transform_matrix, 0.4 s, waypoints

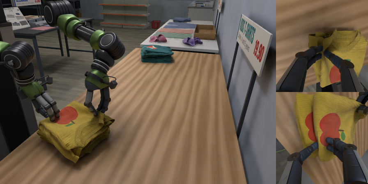R 369 -48 88, 50 12 -85, 86 -5 50, 19, tips 0 -17 146, 12 18 147, -12 19 147. L 514 47 110, 5 -12 -99, -16 -98 11, 1, tips 0 13 146, 12 -5 148, -12 -5 147. Base. Camera 965 -415 504, -47 76 -45, 85 53 0
right matrix: -0.019 0.863 0.505 0.369 0.991 -0.050 0.124 -0.048 0.132 0.503 -0.854 0.088; gripper: 0.019; thumb: 0.000 -0.017 0.146; index: 0.012 0.018 0.147; middle: -0.012 0.019 0.147
left matrix: 0.986 -0.157 0.049 0.514 -0.150 -0.981 -0.121 0.047 0.067 0.112 -0.991 0.110; gripper: 0.001; thumb: 0.000 0.013 0.146; index: 0.012 -0.005 0.148; middle: -0.012 -0.005 0.147
base: 0.000 0.000 0.000

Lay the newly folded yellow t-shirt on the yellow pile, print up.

right matrix: -0.019 0.863 0.505 0.369 0.991 -0.050 0.124 -0.048 0.132 0.503 -0.854 0.087; gripper: 0.002; thumb: 0.000 -0.008 0.146; index: 0.012 0.009 0.147; middle: -0.012 0.011 0.147
left matrix: 0.986 -0.157 0.049 0.514 -0.150 -0.981 -0.122 0.046 0.067 0.113 -0.991 0.110; gripper: 0.000; thumb: 0.000 -0.023 0.123; index: 0.012 0.024 0.130; middle: -0.012 0.021 0.131
